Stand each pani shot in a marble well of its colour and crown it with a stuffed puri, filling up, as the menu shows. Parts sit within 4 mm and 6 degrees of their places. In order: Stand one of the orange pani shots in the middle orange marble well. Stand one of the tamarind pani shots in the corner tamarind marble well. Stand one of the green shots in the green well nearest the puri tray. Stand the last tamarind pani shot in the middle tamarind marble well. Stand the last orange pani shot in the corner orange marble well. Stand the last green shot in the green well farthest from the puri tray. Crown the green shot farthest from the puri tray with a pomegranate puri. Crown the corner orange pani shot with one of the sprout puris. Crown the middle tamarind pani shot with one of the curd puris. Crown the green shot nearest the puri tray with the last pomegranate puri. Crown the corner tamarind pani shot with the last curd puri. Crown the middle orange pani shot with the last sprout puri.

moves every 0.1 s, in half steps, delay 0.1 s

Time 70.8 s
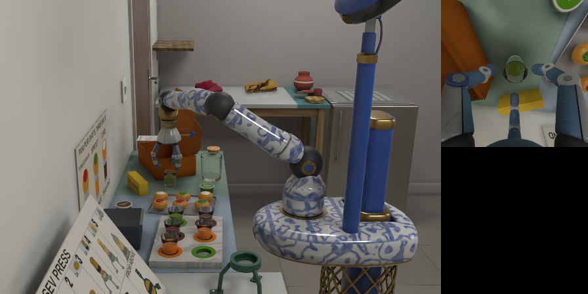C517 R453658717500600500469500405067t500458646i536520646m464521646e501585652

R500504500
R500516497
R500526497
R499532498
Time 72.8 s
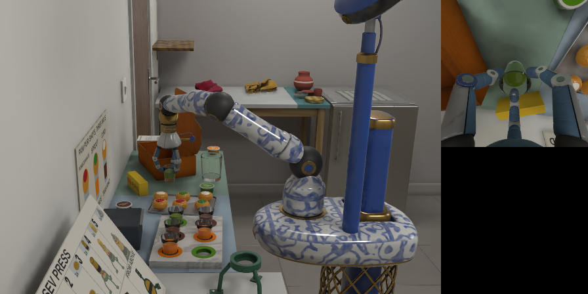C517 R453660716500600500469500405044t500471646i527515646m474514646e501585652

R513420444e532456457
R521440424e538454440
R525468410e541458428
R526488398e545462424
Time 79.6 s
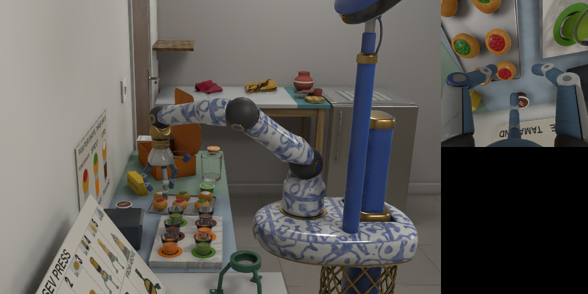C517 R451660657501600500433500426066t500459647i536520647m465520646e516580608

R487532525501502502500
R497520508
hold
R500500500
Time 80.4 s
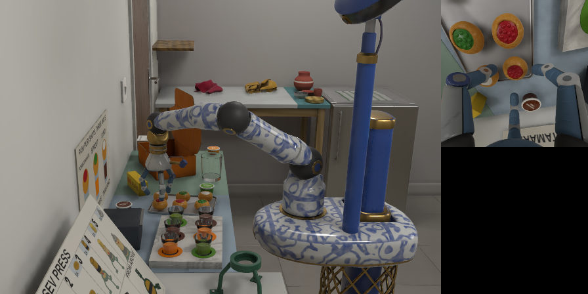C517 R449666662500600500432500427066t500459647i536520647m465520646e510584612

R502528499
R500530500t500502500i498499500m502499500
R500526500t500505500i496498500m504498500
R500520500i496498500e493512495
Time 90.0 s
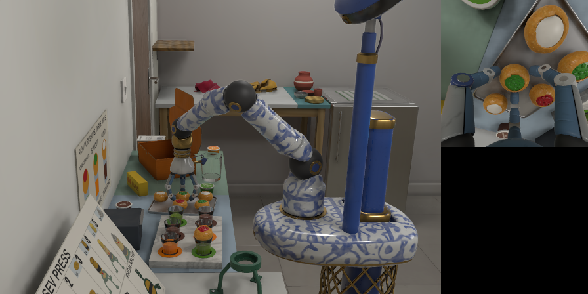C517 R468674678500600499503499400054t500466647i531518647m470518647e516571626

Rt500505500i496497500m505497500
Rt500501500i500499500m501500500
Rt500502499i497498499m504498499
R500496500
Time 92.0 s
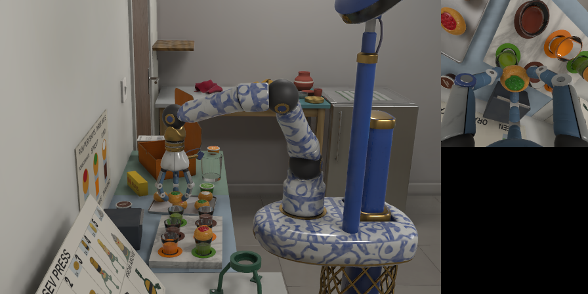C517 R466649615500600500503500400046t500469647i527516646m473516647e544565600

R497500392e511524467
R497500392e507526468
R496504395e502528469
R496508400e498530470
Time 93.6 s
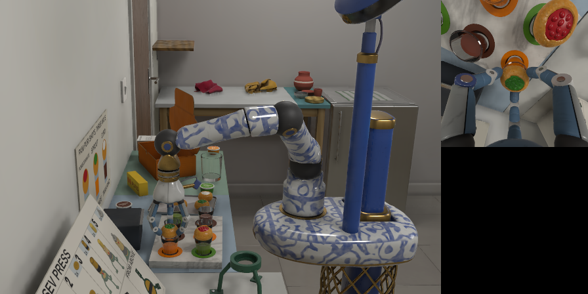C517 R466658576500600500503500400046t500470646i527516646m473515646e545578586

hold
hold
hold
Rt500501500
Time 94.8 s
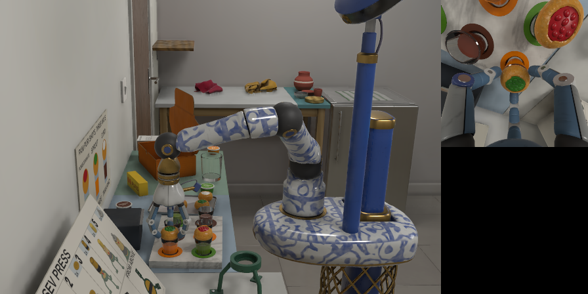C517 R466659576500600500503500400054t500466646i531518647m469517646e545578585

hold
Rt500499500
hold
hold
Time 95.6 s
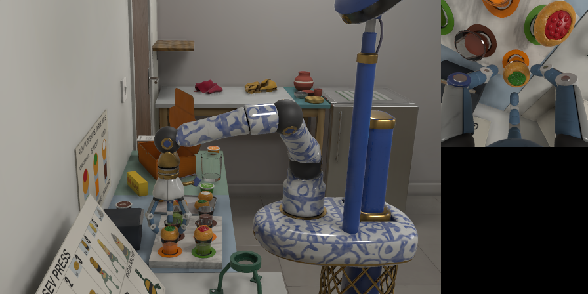C517 R465654578500600500503500400063t500460646i534520647m466520646e545577586

R485476590t500499500e486476530
R483492599e479480531
R482498605e475484532
R482500608e472488532
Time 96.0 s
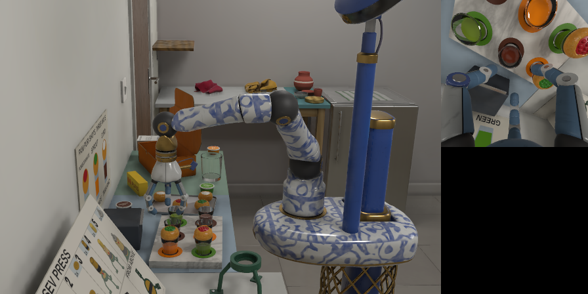C517 R462649598500600500503500400065t500459646i535520647m465520646e543572593

R482500608e469490532
R481500606e466492534
R481500606e463496537
R482500605e463498537
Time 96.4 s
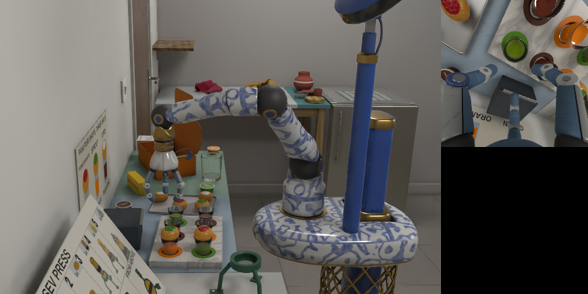C517 R458649622500600500503500400065t500459646i535520647m465520646e536569600

R482500605e459500538
R482504605e457504539
R482510605e454510542
R482514605e453514543
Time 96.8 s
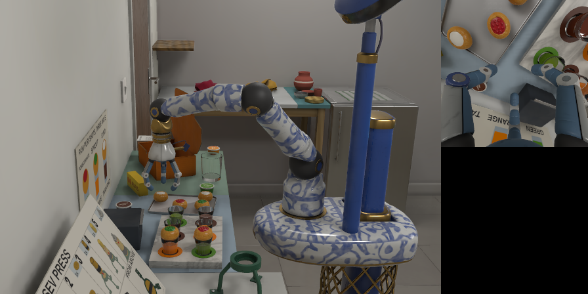C517 R454650645500600500503500400065t500459646i535520647m465520646e527570609

R481520604e451518547
R483528599e451522547
R483538594e453528546
R485548584e454530545
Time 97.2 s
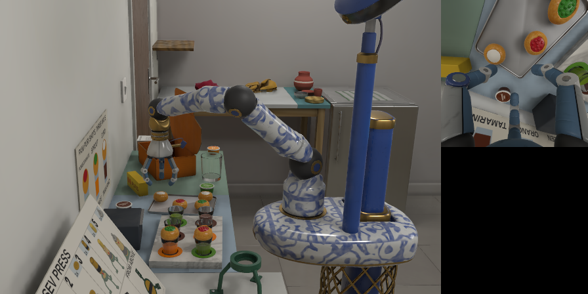C517 R450656668501600500503500400065t500459646i535520647m465520646e515574620

R490548556e468526530
R497538527e482518513
R499520508
hold
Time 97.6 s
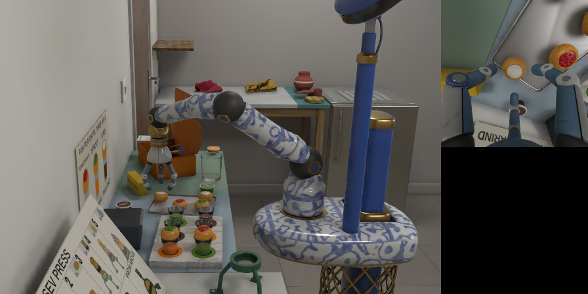C517 R448665678500600500503500400065t500459646i535520647m465520646e508580627

hold
hold
hold
R502512499
R502524499
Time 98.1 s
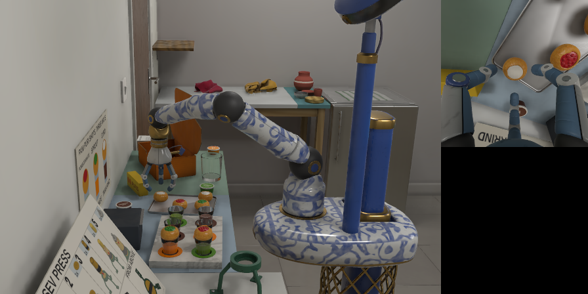C517 R448665678500600500503500400065t500459646i535520647m465520646e507580627

R500528500
R500528500t500502500i497498500m502499500
R500526500t500505500i495497500m504498500
R500520500
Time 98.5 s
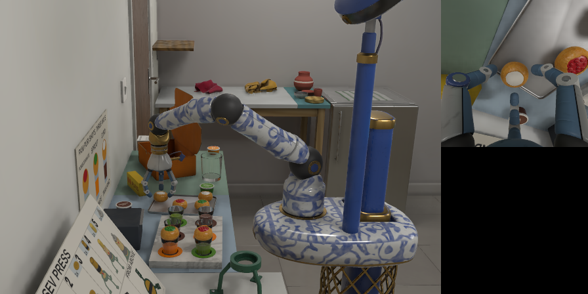C517 R448672678500600500503500400063t500460646i534520647m465520646e506582627

R502512499t500505500i495497500m504498500
R500504500t500505500i495497500m504498500
R500502500t500505500i495497500m504498500
Rt500505500i495497500m504498500
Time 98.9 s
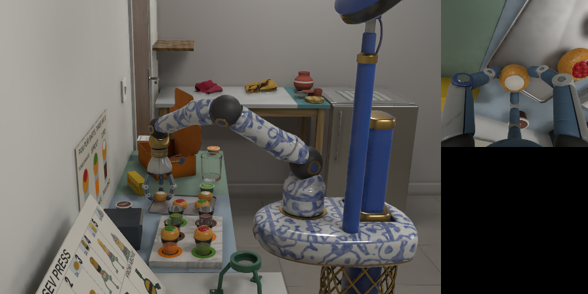C517 R448674678500600500503500400051t500466646i528516647m470517646e505583627

Rt500499500i500499499m504498500
Rt500499500m503498500
Rt500502500i497497499m501499500
Rt500505499i495497499
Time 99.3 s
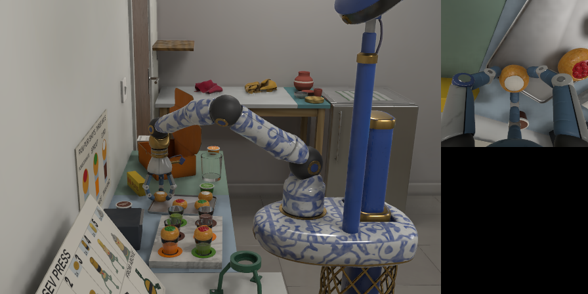C517 R448674678500600500503500400049t500466647i528516646m473516646e505583627

R500488500
R500470500m501499499e507492496
R503446492m502499499e518480490
R506422474e531466484
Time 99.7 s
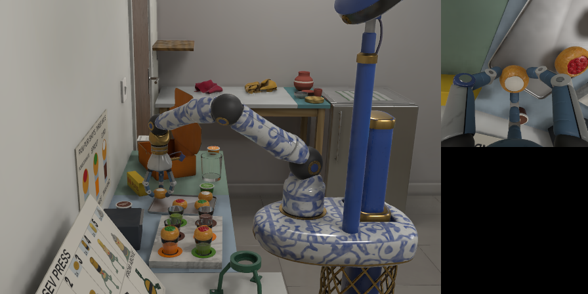C517 R448670678500600500503500400047t500468647i526516647m472516646e506582627

R512414450e543460473
R518424429e551462461
R519444412e554466456
R522464400e556472452
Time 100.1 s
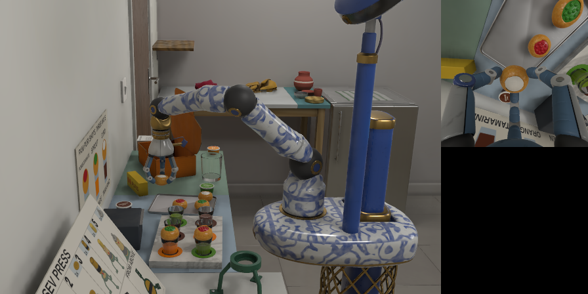C517 R451652665499600500503500400047t500468647i526516647m473516646e515573621

R523482395e553480451
R525494391e550486451
R525498391e547492454
R525500391e547496457
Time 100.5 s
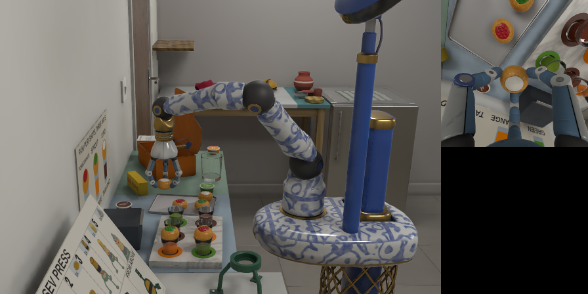C517 R456649642499600501503501400046t500468647i526516647m473516646e528568610

R524500393e545498461
R524500393e542500463
R525502394e540504463
R525506394e537508466
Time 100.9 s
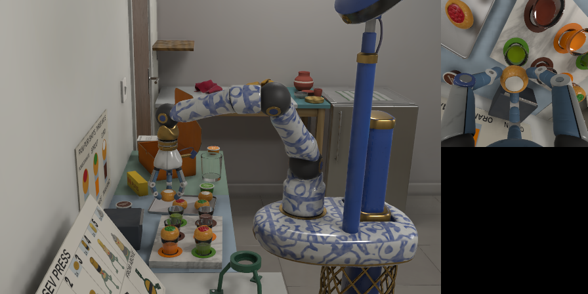C517 R462649618500600501503501400046t500468646i526516647m473516646e538568601

R521510411e526510472
R513514439e514510480
R507512468e506508489
R502506487
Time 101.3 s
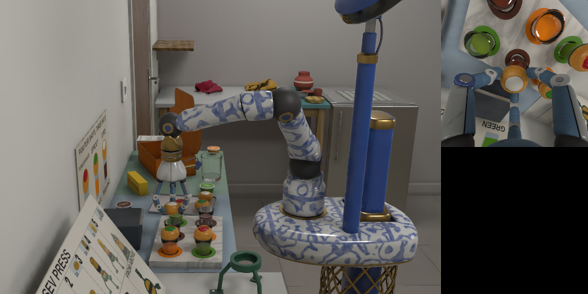C517 R466651601500600501503501400046t500469646i526515647m473516646e545570594

hold
hold
hold
R500510500
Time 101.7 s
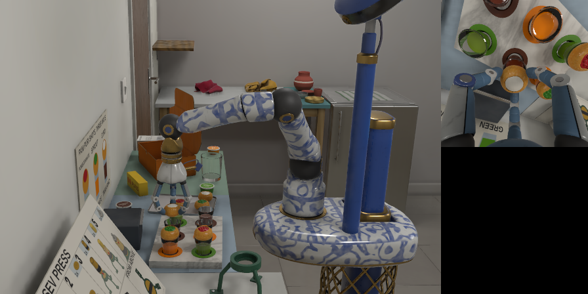C517 R466652600500600500503500400046t500469646i525515647m473516646e545570593

R500520500
R500526500
R500524500
R500520500
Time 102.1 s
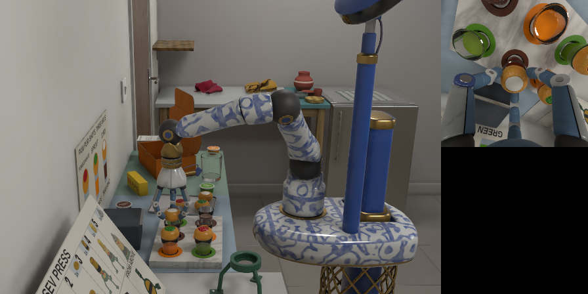C517 R466656600500600500503500400046t500469646i525515647m473516646e544571593

R500516500
hold
Ri497498499m503499499
hold
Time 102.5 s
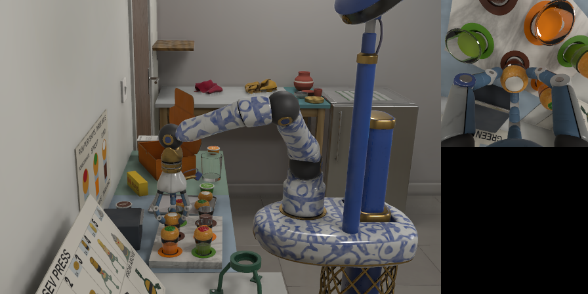C517 R466659600500600500503500400046t500469646i525515647m473516646e543572592

Rt500502500i498499500m502499500
Rt500501500i499500500m500499500
Rt500499500i501500500m499500500
Rt500498500i501500500m499501500
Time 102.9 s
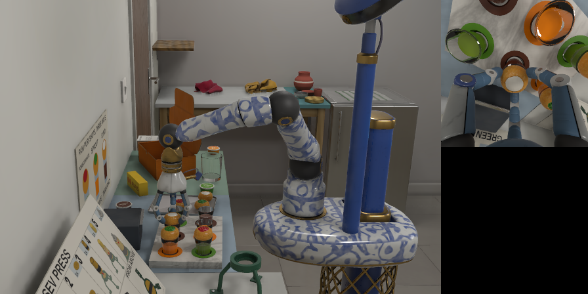C517 R466659600500600500503500400046t500469647i526516647m473516646e543572592

Rt500498500i502501500m498501500
Rt500497500i503501500m497502500
Rt500496500i503502500m497502500
Rt500497500i504502500m498501500
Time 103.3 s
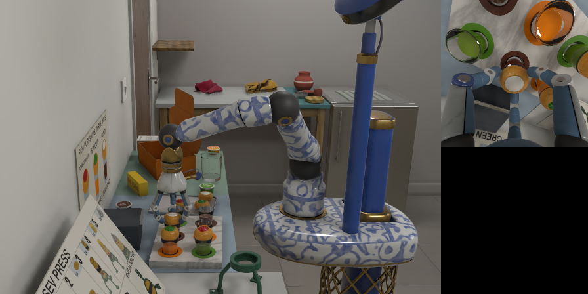C517 R466659600500600500503500400052t500466647i528517647m470517646e543572592

hold
Rm499500500
hold
Ri501500500
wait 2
R500484500t500496500i504502500m496503500
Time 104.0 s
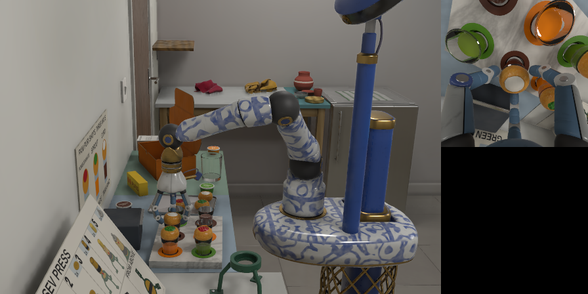C517 R466659600500600500503500400057t500463647i532518647m468518646e543572592

R501468504e507490505
R501456528500502500500m497502500e506484513
R501454557500504500500e501478526
R501472581500506500500e495478531
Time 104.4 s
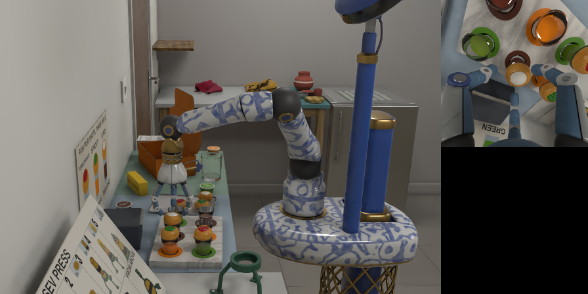C517 R466652604500600500502500400065t500460647i535520647m465520646e545570594

R502492594500508500500e486482530
R502502601500508500500e478488530
R501508599500510500500e475492529
R501512599502510499500e471496528
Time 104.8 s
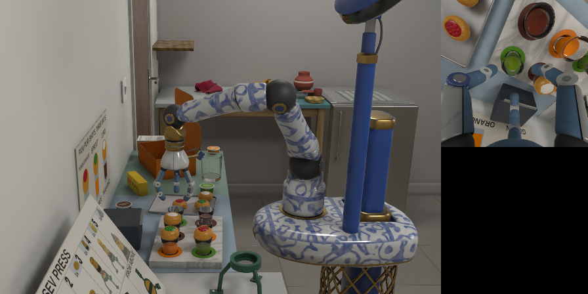C517 R466650625500600499497499400065t500459647i535520647m465520646e542566601

R501516599502510499500e467498529
R501522597500510500500e464502529
R502528594501508502500e461506528
R501538587503506500500e457512527
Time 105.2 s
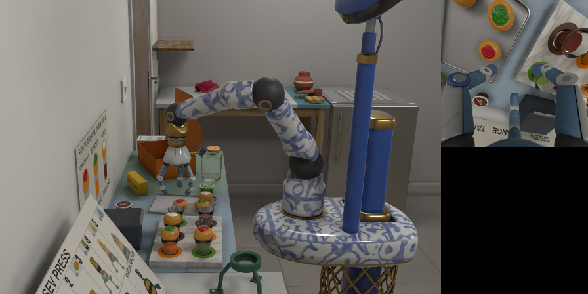C517 R467654646500600499489499401065t500459647i535520647m465520646e535565608

R501546575503506500500e456516525
R501544550e465516517
R501534523e477512507
R501518507e490508501
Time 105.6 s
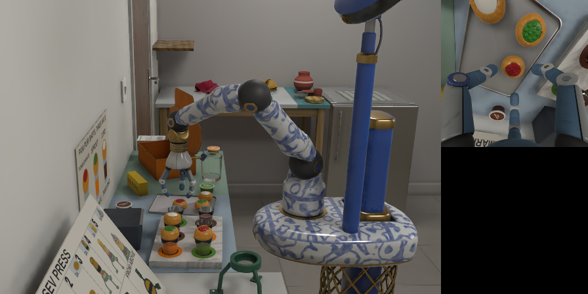C517 R467664660500600500486500401065t500459647i535520647m465520646e526568613

hold
R500500500
hold
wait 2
R500510500
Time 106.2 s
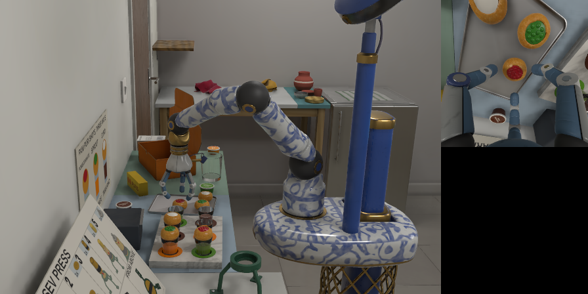C517 R467665661500600500486500401065t500459647i535520647m465520646e524569613

R500522500
R500528500
R500530500t500503500i497498500m502499500
R500526500t500505500i495497500m504498500
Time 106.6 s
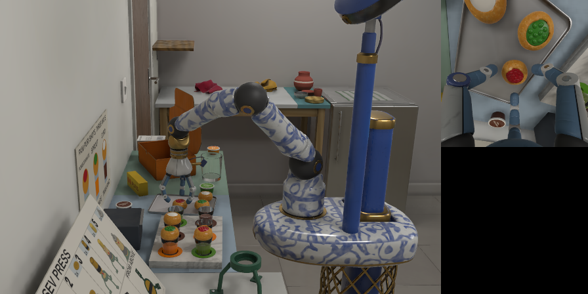C517 R467669661500600500486500401065t500459647i535520647m465520646e523570613

R500520500t500505500
R500510500t500505500i495497500m504498500
R499504498t500505500i495497500m504498500
R500502500t500505500i495497500m504498500
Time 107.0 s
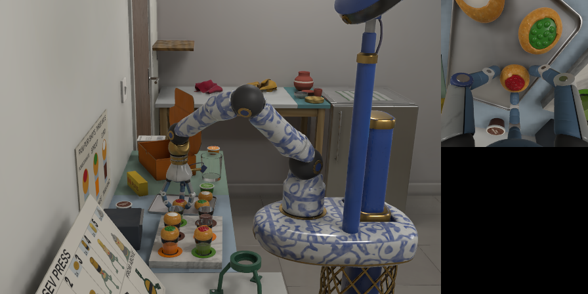C517 R467674661500600500486500401055t500465647i531517647m469518646e521572613

Rt500505500i495497500m504498501
Rt500501499i499499499m500499500
Rt500502499i496498498m503498499
R500498500
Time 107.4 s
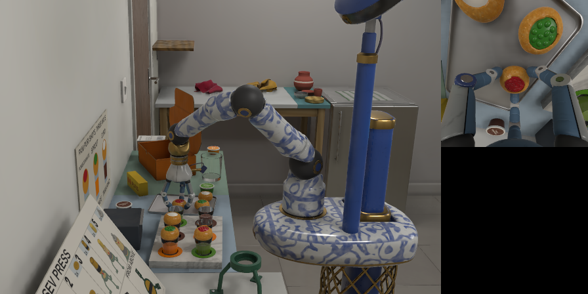C517 R467674661500600500486500401048t500469647i527516647m471517647e521572614

R500484500e505498496
R500464497e515490495
R501440486e530478495
R501422473e540472492
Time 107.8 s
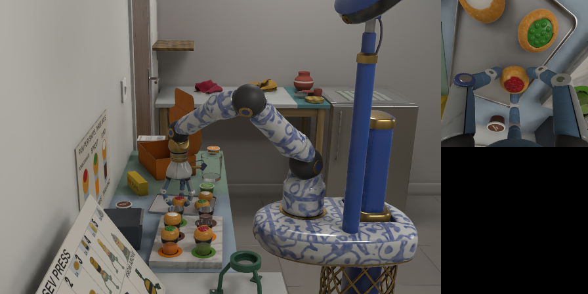C517 R467670660500600500486500401048t500468646i527515646m471517646e522571613

R501422452e547476484
R500432429499500498500e549482477
R499448413e545490472
R498466406e539496469
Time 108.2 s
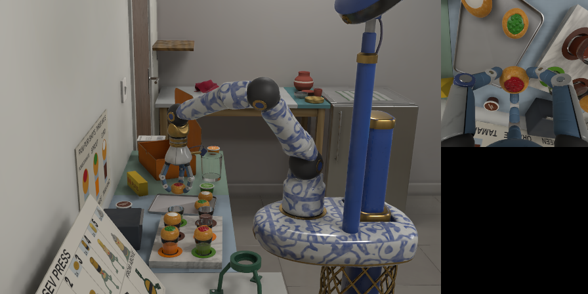C517 R467654650500600500486500401048t500468646i527515646m471516646e533565609

R499486403e531504465
R500500408i498498499e524510466
R501510431
R500514457
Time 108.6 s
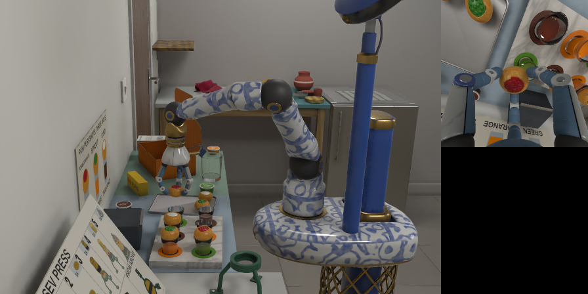C517 R466650629500600501486501401047t500469646i527515646m471516646e540566602

R498510483
hold
R500500500
hold
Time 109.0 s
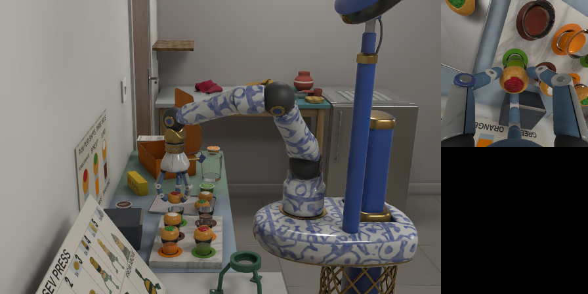C517 R466652624500600500486500401047t500469646i527515646m472516646e541567600

R500500500
R502510499
R503520497
R503524497
R502524499
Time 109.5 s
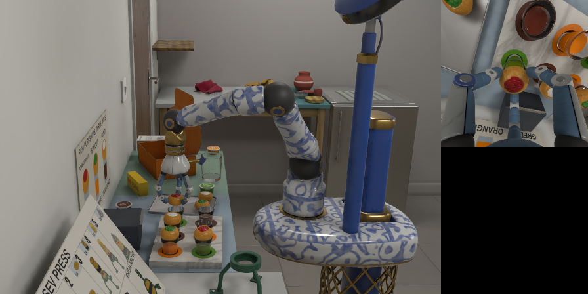C517 R467654623500600500486500401047t500469646i527515646m472516646e541567599

R500520500
R500514500
R501508502
hold
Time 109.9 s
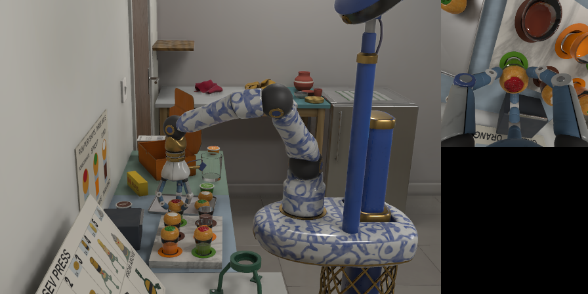C517 R467659623500600500486500401047t500469646i527515646m472516646e540568599

hold
R500498500i498499500
Rt500501500i499500500m501500500
Rt500499500i501500500m499500500
